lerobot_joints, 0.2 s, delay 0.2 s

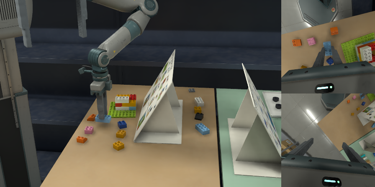R joints 110 5 -97 56 -70 97 -129, 714 -5 1376, 0 0 -100, 0 100 0, 128. L joints 30 69 -90 134 32 -68 119, 254 341 872, 0 0 -100, -67 74 0, 28. Torso joints 925. Base. Camera 1545 -321 1604, -76 51 -40, 56 83 -2
{"right_j1.pos": 110.4, "right_j2.pos": 5.2, "right_j3.pos": -97.2, "right_j4.pos": 56.2, "right_j5.pos": -70.3, "right_j6.pos": 96.9, "right_j7.pos": -129.1, "right_grip.pos": 100, "left_j1.pos": 30.5, "left_j2.pos": 69.3, "left_j3.pos": -90.3, "left_j4.pos": 133.9, "left_j5.pos": 32.4, "left_j6.pos": -68.2, "left_j7.pos": 119.1, "left_grip.pos": 22, "t1.pos": 924.7, "forward.pos": 0.0, "left.pos": 0.0, "turn_left.pos": 0.0}

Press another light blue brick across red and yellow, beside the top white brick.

{"right_j1.pos": 110.3, "right_j2.pos": 5.2, "right_j3.pos": -97.2, "right_j4.pos": 56.1, "right_j5.pos": -70.3, "right_j6.pos": 96.9, "right_j7.pos": -129.1, "right_grip.pos": 100, "left_j1.pos": 33.0, "left_j2.pos": 79.8, "left_j3.pos": -92.9, "left_j4.pos": 138.0, "left_j5.pos": 34.2, "left_j6.pos": -62.5, "left_j7.pos": 94.0, "left_grip.pos": 0, "t1.pos": 924.7, "forward.pos": 0.0, "left.pos": 0.1, "turn_left.pos": 0.0}
